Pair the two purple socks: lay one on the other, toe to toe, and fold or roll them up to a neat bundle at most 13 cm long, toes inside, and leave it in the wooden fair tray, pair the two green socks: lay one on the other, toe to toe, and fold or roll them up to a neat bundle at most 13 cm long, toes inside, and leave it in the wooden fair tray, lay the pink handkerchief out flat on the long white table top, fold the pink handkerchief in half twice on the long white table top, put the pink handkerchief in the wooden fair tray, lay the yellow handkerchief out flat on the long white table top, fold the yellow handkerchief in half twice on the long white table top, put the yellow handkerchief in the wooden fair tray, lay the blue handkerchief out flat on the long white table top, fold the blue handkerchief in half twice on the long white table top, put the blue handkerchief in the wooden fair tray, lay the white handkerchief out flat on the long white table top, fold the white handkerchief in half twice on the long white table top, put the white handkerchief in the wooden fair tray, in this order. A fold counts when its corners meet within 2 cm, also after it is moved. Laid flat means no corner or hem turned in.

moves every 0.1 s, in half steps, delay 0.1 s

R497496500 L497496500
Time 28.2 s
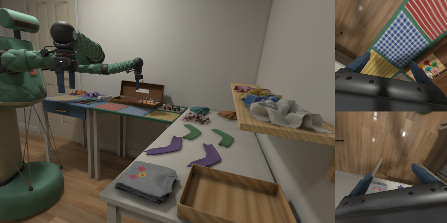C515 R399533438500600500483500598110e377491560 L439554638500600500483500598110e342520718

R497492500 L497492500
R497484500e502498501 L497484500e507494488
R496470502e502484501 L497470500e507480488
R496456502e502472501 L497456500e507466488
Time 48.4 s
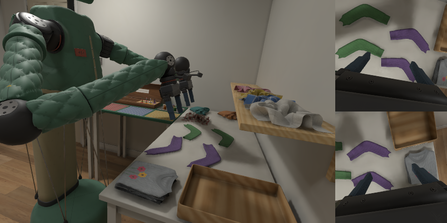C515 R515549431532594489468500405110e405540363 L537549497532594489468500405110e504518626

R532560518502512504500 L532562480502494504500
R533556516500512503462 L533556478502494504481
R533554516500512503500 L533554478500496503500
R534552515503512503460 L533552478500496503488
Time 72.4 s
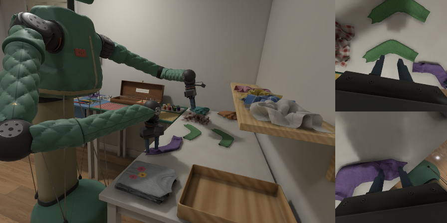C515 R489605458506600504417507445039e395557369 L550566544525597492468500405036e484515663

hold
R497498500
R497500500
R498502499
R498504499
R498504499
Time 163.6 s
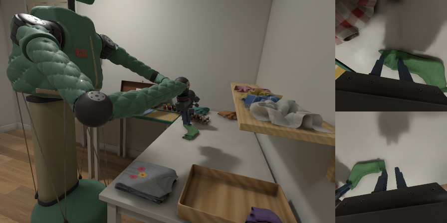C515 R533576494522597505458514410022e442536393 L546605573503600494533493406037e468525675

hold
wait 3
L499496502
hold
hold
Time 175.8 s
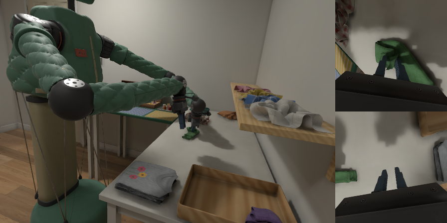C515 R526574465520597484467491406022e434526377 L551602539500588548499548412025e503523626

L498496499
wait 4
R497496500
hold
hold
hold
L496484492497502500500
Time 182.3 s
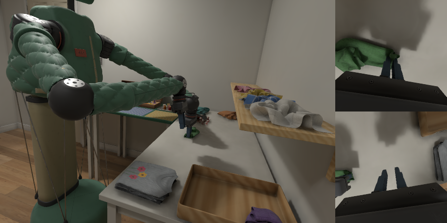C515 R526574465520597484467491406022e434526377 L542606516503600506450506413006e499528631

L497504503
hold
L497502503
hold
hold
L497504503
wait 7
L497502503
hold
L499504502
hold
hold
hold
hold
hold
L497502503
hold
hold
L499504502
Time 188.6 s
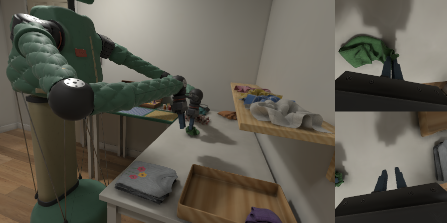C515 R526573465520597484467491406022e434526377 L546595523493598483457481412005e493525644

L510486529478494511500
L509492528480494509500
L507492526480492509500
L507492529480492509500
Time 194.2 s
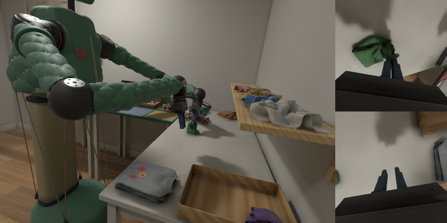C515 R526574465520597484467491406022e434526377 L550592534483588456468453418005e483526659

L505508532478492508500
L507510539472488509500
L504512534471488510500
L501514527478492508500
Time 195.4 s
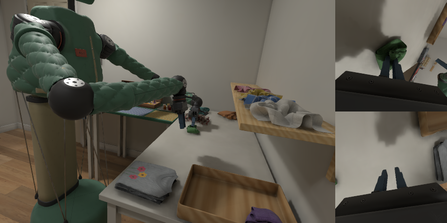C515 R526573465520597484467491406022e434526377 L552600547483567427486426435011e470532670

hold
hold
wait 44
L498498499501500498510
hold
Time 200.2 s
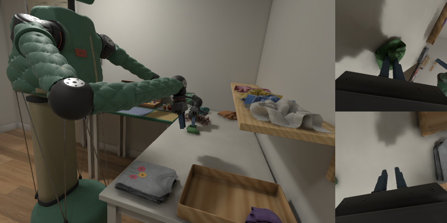C515 R526574465520597484467491406022e434526377 L552600547484567428485426435011e470532670

L498496499500500500500
hold
hold
hold
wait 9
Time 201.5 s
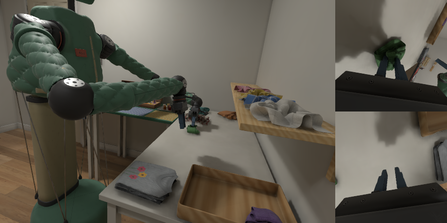C515 R526574465520597484467491406022e434526377 L552600547483567428486426435021e470532670

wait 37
L499496507501500498500
L500494516
L502490520503500500500
L503486518504500498500
L503484515504500498500
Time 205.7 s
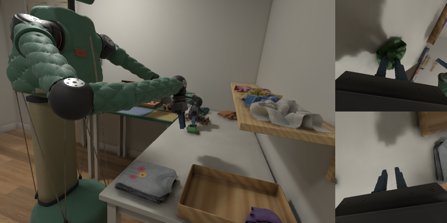C515 R526573465520597484467491406022e434526377 L553599550484568428485427434021e469530671

R497498500500498500510 L500482516504500498500
R500498510504490501500 L500478516510500498500
R504500521507482501519 L500472516518500497500
R505500535507476501500 L502464514522500495500
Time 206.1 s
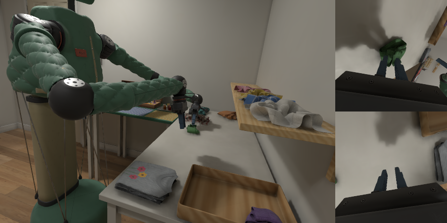C515 R526574466520597487471493405040e434526377 L554596554485572432484431430021e469526673

R508502548509474502509 L502458514522500495500
R511502553509474502500 L500458516522500495500
R513504557509474502508 L502460517522500495500
R513502557506474499500 L503462518520500491500
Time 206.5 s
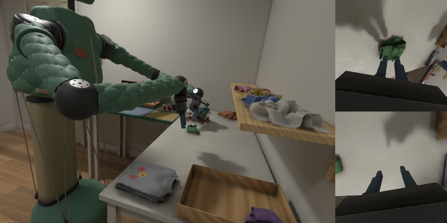C515 R529575476520598496489498401058e438527382 L554588557488583445482444419021e472519675

R514502553503474500508 L503466518519502489500
R516502554501472498500 L504470521517502488500
R517504555500470500508 L505470522517502488500
R516504559500470500500 L506470525517502488500
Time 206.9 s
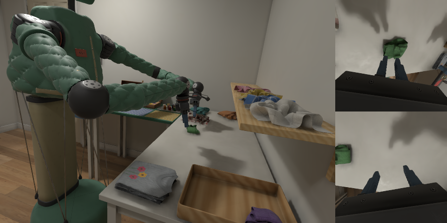C515 R533576488521598502509500400074e444527389 L556582562494590457477456413021e472514677

R518502561501472498508 L506472525517502488500
R518502563501472498500 L506474525517502488500
R520504565500472500508 L509474528516502490500e510484498
R520506568500472500500 L509476530516502490500
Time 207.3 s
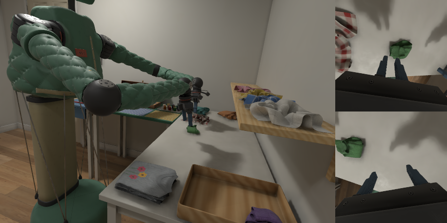C515 R537577502520598506530500405090e451527398 L558577567502595468473470409021e472510678

R520506565501474498500 L507476529514500489500
R512500543501484498500 L502486517510500490500
R502496514 L501492506
hold
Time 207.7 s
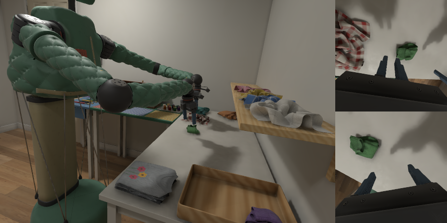C515 R541579513519598509544500410090e455527405 L559574572508597476471479407021e471507680

hold
hold
hold
R503508513506508505484 L500494510500502500500
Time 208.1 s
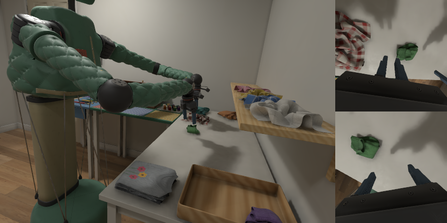C515 R541579512519598509544500410090e455527405 L559574572508597476471480407021e471507680

R507516526512516510467 L503492518
R508522535517520511500 L506490525498502499500
R510522536517520511466 L506490525500502497500
R510524536517522511500 L506488525500502497500
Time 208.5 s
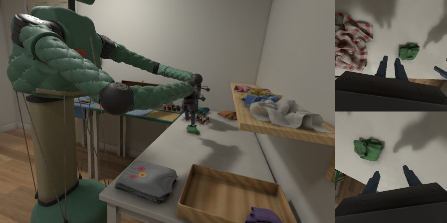C515 R542583518514598516533511406047e455533411 L561573576508597476469479407021e469505682

R508524535517522511483 L507486523500504497500
R508522535517520511500 L507484526
R508522535517520511485 L507484529500502500500
R508522538517520511500 L509484528500502500500
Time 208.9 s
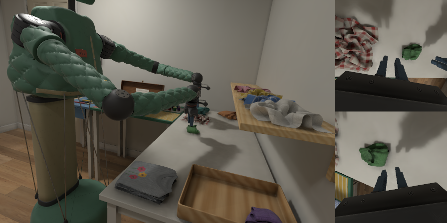C515 R545588526508596526517525405014e455539418 L563571582509597475467480408021e467503684

R507526539517520511500 L509484528500504497500
R508528538518522509500 L508480532
R507530539519524508500 L508476538
R508526538519524508500 L509476533
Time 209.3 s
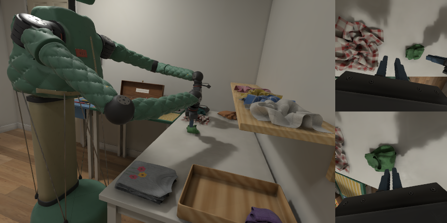C515 R547595534506593537500537407008e453547425 L565568589509596475465480409021e465501687

R507522536518520507503 L506482525
R506512533512514504503 L503488515
R504504527504506501496
R504498524
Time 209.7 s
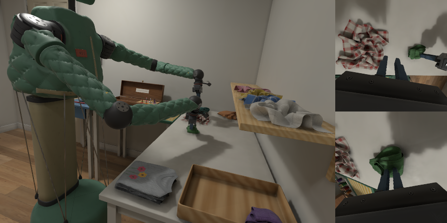C515 R549599541506589546487546412011e452551429 L566565593509596475465480409021e464500688

R504498521
R504496521501500498504
R504496521
R504496524
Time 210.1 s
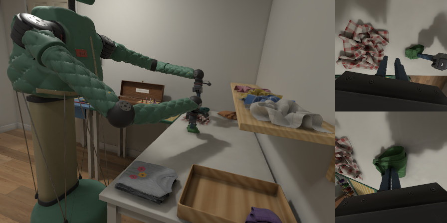C515 R550599546507588546487547413007e453551435 L567565594509596475465480409021e464500688

R506496528500500500497
R506496531
R506496528
R504494524500500500508
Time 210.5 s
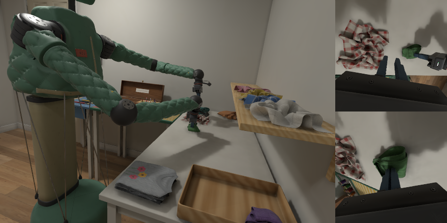C515 R552599551507588546487547413000e455550439 L567565594509596475465480409021e464500688

R502494514498498499515
R499490504494490495500
R497484500488482493517
R498474496485478493500
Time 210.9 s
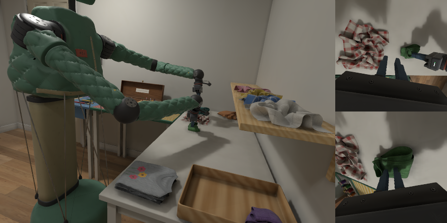C515 R553599555506590544492544411023e458547443 L567565593509596475465480409021e464500688

R498466496485476493508
R498462493485476493500
R499462492483476492509
R499470492483478492500
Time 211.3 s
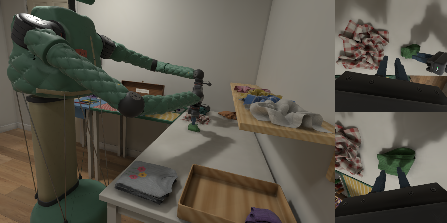C515 R553592554504594535509534406040e463539443 L567565594509596475465480409021e464500688

R499476492486478492509
R498484493489474491500
R496488492491470492509
R496494492493470492500
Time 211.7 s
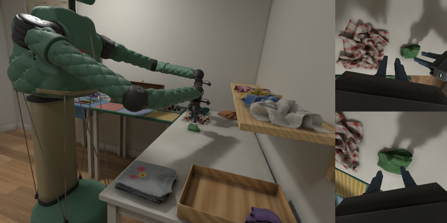C515 R553589553505596527525525406049e465535443 L567565594509596475465480409021e464500688

R497494487493470492509
R497494485493470492500
R495492483493470492510
R494494482493470492500
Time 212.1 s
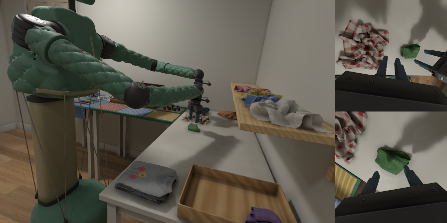C515 R553588550505597523549517415076e467530441 L567565593509596475465480409021e464500688

R494494482493470492509
R494496479493470492500
R494496479493470492509
R493496477493470492500
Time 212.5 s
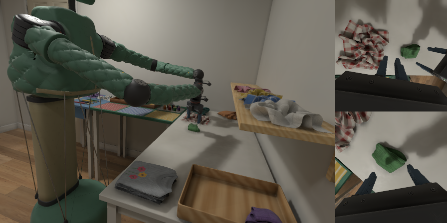C515 R552588547506598519567510427095e467527438 L567565593509596475465480409021e464500688

R492496478495472493500
R494496485495482496500
R497496495
R497496500500498500500
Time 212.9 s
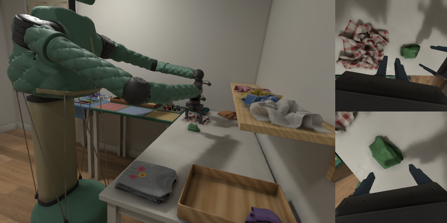C515 R551588543507598516579505438095e467526436 L567565593509596475465480409021e464500688

hold
hold
R504500514501488498503 L504476511501500498500
R510502529501476496505 L511458524502498494500
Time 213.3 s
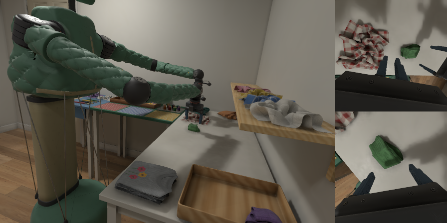C515 R552588543506598517580505440095e468526437 L567565594509596475465480409021e464499688

R511506537501470496500 L515448533502498491500
R509510533501470496500 L511448527502498491500
R509512528501470496500 L511446519502498494500
R508514522502470494504 L510444513502498494500
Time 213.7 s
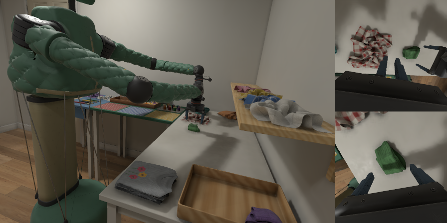C515 R554590550505598518590503456100e469525443 L570556599514596476465483408021e462496690

R506516518502470494500 L508442509503500493500
R502518514501470496500 L506440505503500493500
R500518510500480497500 L506438499505498491500e509490495
R499522507e497520539 L505438497507496488500
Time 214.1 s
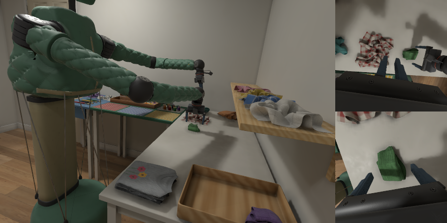C515 R556594554504598520597501477104e470526448 L572545602519596479465486407021e461493691

R501528506 L505434494510496488500
R499532504 L503434490509496489500
R499536502 L501430486509496489500
R497536500 L499434482509496489500
